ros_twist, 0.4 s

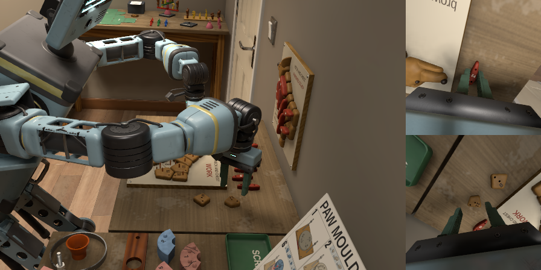R 616 -232 62, 0 0 -100, -81 58 0, 53. L 511 171 17, 0 0 -100, -7 100 0, 17. Camera 465 -1131 695, 6 88 -47, 100 -4 6

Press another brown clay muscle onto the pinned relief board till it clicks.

right_twist: {linear: {x: 0.000, y: 0.000, z: -0.046}, angular: {x: 0.00, y: 0.00, z: 0.00}}
right_gripper: {position: 0.053}
left_twist: {linear: {x: 0.000, y: 0.000, z: 0.000}, angular: {x: 0.00, y: 0.00, z: 0.00}}
left_gripper: {position: 0.000}
